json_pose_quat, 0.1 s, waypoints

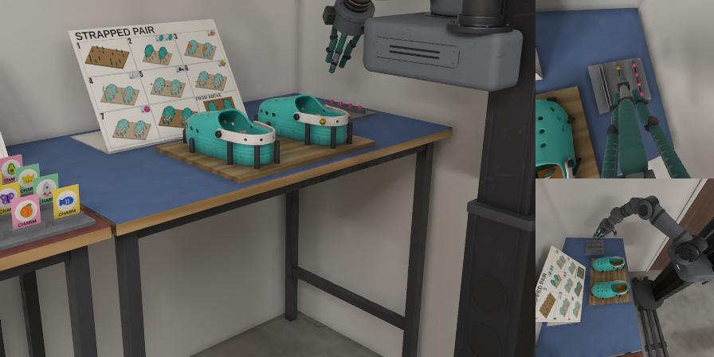R 666 -326 154, 53 -23 -81, 40 -78 48, 29. Base. Camera -588 1031 449, 71 -63 -32, -66 -75 0
{"arm": {"position": [0.666, -0.326, 0.154], "rotation": [0.194, 0.914, 0.270, 0.235], "gripper": 0.029}, "base": [0.000, 0.000, 0.000]}

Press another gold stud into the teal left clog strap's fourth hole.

{"arm": {"position": [0.685, -0.344, 0.134], "rotation": [0.143, 0.914, 0.256, 0.280]}, "base": [0.000, 0.001, 0.000]}
